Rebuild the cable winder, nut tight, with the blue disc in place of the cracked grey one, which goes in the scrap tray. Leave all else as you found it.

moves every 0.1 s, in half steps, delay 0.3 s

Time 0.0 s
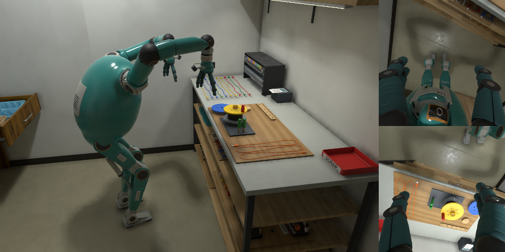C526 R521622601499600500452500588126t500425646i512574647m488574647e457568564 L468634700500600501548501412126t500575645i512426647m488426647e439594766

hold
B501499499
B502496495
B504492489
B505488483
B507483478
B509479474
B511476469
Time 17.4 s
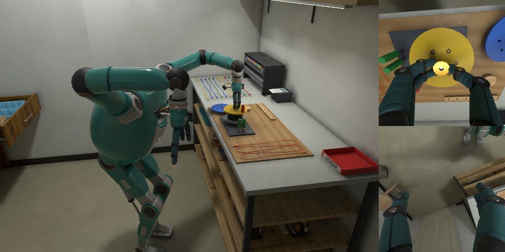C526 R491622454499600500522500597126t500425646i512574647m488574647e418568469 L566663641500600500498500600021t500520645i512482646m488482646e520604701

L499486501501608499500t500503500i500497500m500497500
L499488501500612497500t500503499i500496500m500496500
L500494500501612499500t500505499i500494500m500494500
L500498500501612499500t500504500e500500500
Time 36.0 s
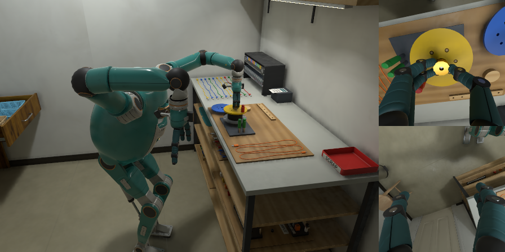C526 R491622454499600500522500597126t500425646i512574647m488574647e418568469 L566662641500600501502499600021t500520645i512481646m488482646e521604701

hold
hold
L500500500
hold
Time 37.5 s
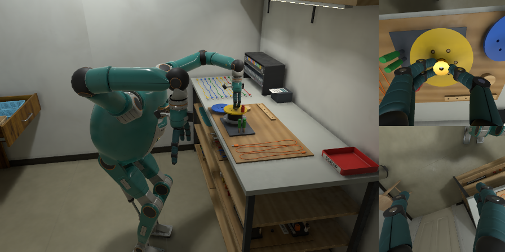C526 R490622454499600500522500597126t500425646i512574647m488574647e417568469 L566662641500600500498500600021t500520645i512481646m488482646e521604701

L499490501500610500500t500503500i500496500m500497500
L500494500500614500500t500505500i500495500m500495500
L500496500500616500500i500495500m500495500
L500498500501616499500m500496500e500498500
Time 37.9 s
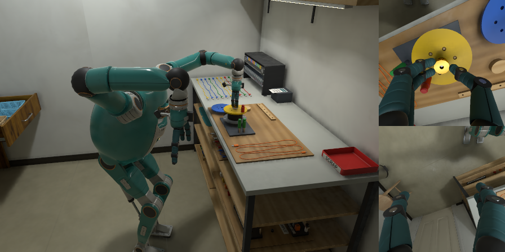C526 R490622454499600500522500597126t500425646i512574647m488574647e417568469 L566660641500600500537500593027t500523645i512479646m488480646e521604701

L501500501501616499500t500501500
L500500500500614500500
L500502500500614500500
L500502500500616500500
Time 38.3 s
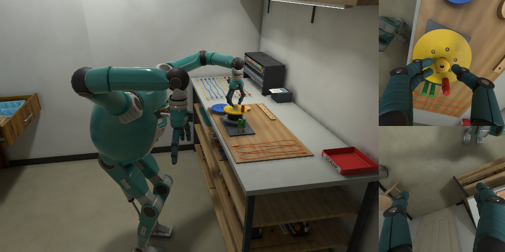C526 R491622454499600500522500597126t500425646i512574647m488574647e418568469 L566659641499600500590500543036t500528645i512475646m488475646e521605701

L500500500500616500500e499498501
L500500500500614500500
L500502500500614500500
L500508500500608500500
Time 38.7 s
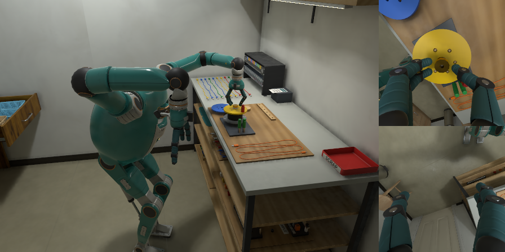C526 R490622454499600500523500597126t500425646i512574647m488574647e418568469 L566660641500600500587500451037t500528645i512473647m488474646e521606701

L501510501500568500500
L500512500500526500500
L500510500
hold
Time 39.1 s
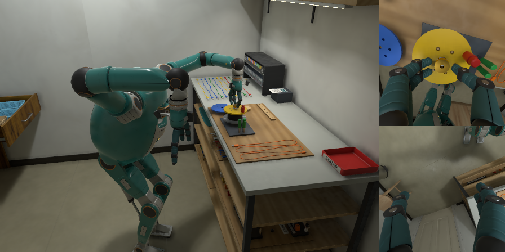C526 R490622454499600500522500597126t500425646i512574647m488574647e417568469 L566660641500600500532500405037t500528645i512473647m488474646e521607701

hold
hold
L500500500499498499500t500492500i500508500m500508500
L500500500500492500500t500488500i500512500m500511500
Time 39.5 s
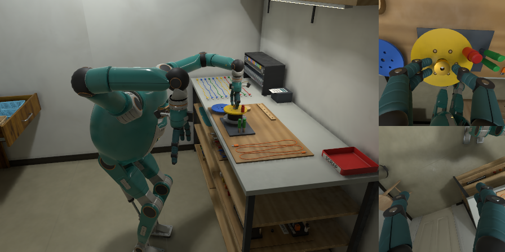C526 R490622454499600500522500597126t500425646i512574647m488574647e417568469 L566662641499600500512500401037t500528645i512473647m488474646e521607701

L500500500500470500500t500488500i500512500m500511500
L500500500500444500500t500498498i500501499m500500499
L500500503500418500500t500493496i500504497m500502498
L500500503500402500500t500487493i500508495m500507496e499494501
L501500501500396500500t500485494m500508497
